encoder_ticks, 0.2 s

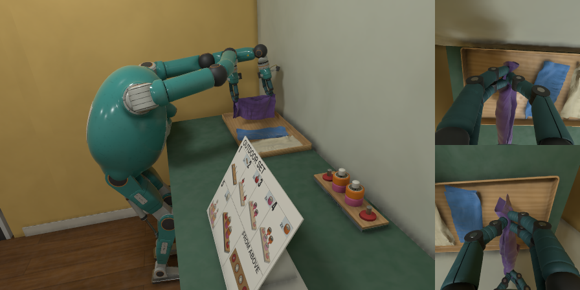R joints 119 15 -70 63 89 -94 -19, 518 126 161, 8 0 -100, -2 100 0, 0, tips 0 -7 147, 12 8 148, -12 8 149. L joints 111 33 -63 41 -102 88 -57, 711 128 165, 21 -1 -98, 2 -100 1, 0, tips 0 5 146, 12 -5 148, -12 -7 146. Torso joints 421. Base. Camera 196 -1453 667, 11 89 -43, 98 -16 -9
3398,2222,1251,2760,3059,975,1837,0,0,-7,147,12,8,148,-12,8,149,3308,2426,1326,2518,883,3055,1395,0,0,5,146,12,-5,148,-12,-7,146,421,0,0,2048

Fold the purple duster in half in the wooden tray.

3393,2234,1252,2776,3058,974,1840,0,0,8,140,12,-4,143,-12,-6,143,3310,2420,1324,2519,880,3051,1397,0,0,-7,140,12,7,142,-12,1,143,421,0,0,2048
